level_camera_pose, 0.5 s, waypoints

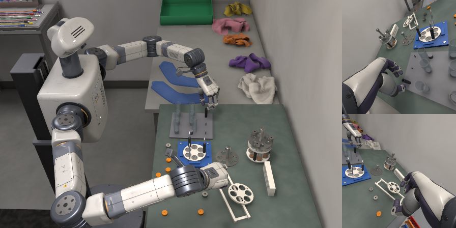R 92 889 703, 2 95 30, 84 -18 51, 25, tips 16 19 106, 16 74 108, 7 43 74, -10 40 66, -21 39 60. L 122 993 1219, 0 100 0, -61 0 79, 27, tips 15 -25 125, 24 -68 126, 6 -68 125, -10 -40 66, -22 -39 60. Camera 1069, -3 65 76, 100 4 0
R523722426502595530584482551025t500500500i500500500m500500500r500500500l500500500 L530748555500600500439500579027t500500500i500500500m500500500r500500500l500500500

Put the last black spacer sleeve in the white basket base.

L530757555
